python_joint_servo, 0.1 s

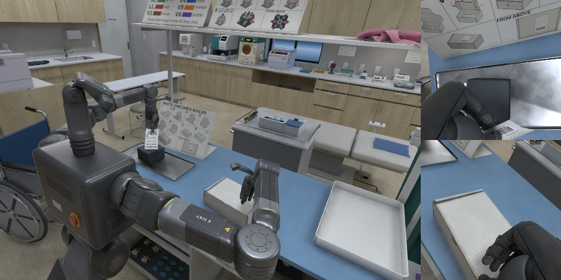R joints 60 87 -54 110 104 -63 -1, 392 -365 153, -17 16 -97, 90 43 -9, 11, tips 15 32 124, 21 59 126, 4 57 126, -13 59 122, -27 62 109. L joints 100 36 -89 53 96 -101 49, 550 289 199, -56 -36 -75, -64 -38 66, 0, tips 14 -38 124, 20 -49 125, 4 -52 125, -13 -48 122, -28 -59 109. Torso joints 310. Base. Camera -326 -657 788, 75 48 -45, 56 -83 4
right.servo_j([1.046, 1.527, -0.939, 1.924, 1.808, -1.105, -0.021])
right.gripper.move(0.011)
right.move_thumb(0.015, 0.032, 0.124)
right.move_index(0.021, 0.059, 0.126)
right.move_middle(0.004, 0.057, 0.126)
right.move_ring(-0.013, 0.059, 0.122)
right.move_little(-0.027, 0.062, 0.109)
left.servo_j([1.740, 0.634, -1.552, 0.931, 1.674, -1.761, 0.862])
left.gripper.move(0.000)
left.move_thumb(0.014, -0.038, 0.124)
left.move_index(0.020, -0.049, 0.125)
left.move_middle(0.004, -0.052, 0.125)
left.move_ring(-0.013, -0.048, 0.122)
left.move_little(-0.028, -0.059, 0.109)
torso.move(0.310)
base.move(0.000, 0.000, 0.000)

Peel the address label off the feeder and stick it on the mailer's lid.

right.servo_j([1.041, 1.542, -0.940, 1.929, 1.837, -1.102, -0.039])
right.gripper.move(0.003)
right.move_thumb(0.015, 0.036, 0.124)
right.move_index(0.021, 0.053, 0.126)
right.move_middle(0.004, 0.051, 0.125)
right.move_ring(-0.013, 0.054, 0.122)
right.move_little(-0.027, 0.056, 0.109)
left.servo_j([1.742, 0.567, -1.557, 0.950, 1.689, -1.766, 0.626])
left.move_thumb(0.015, -0.043, 0.123)
left.move_index(0.021, -0.050, 0.125)
left.move_middle(0.004, -0.050, 0.124)
left.move_ring(-0.013, -0.047, 0.122)
left.move_little(-0.027, -0.059, 0.109)
